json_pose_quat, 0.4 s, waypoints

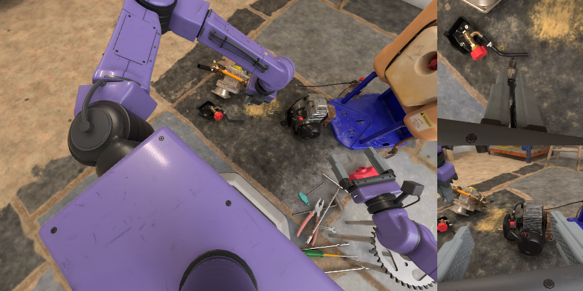R 478 -114 305, 60 77 -20, 80 -59 11, 94. L 486 249 217, 6 32 -94, 49 -84 -26, 9. Camera 92 40 808, 28 26 -92, 69 -73 0
{"right": {"position": [0.478, -0.114, 0.305], "rotation": [0.247, -0.677, -0.380, -0.581], "gripper": 0.094}, "left": {"position": [0.486, 0.249, 0.217], "rotation": [0.152, -0.955, -0.243, -0.071], "gripper": 0.009}}

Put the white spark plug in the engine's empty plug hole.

{"left": {"position": [0.571, 0.168, 0.225], "rotation": [0.044, -0.995, 0.054, -0.069], "gripper": 0.000}}
